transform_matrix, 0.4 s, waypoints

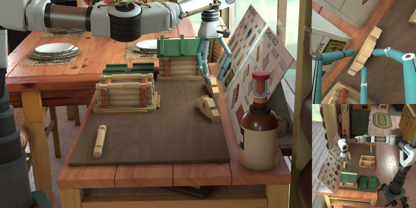R 710 -297 62, 0 0 -100, -96 30 0, 45, tips 0 -29 199, 25 15 199, -25 14 199. Base. Camera -116 -1828 620, 35 87 -35, 92 -39 -4
matrix: -0.295 -0.955 0.001 0.710 -0.955 0.295 0.003 -0.297 -0.003 0.000 -1.000 0.062; gripper: 0.045; thumb: 0.000 -0.029 0.199; index: 0.025 0.015 0.199; middle: -0.025 0.014 0.199
base: 0.000 0.000 0.000

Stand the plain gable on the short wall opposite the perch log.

matrix: -0.295 -0.956 0.002 0.710 -0.956 0.295 0.003 -0.297 -0.003 -0.001 -1.000 0.061; gripper: 0.037; thumb: 0.000 -0.026 0.200; index: 0.021 0.013 0.199; middle: -0.021 0.012 0.199
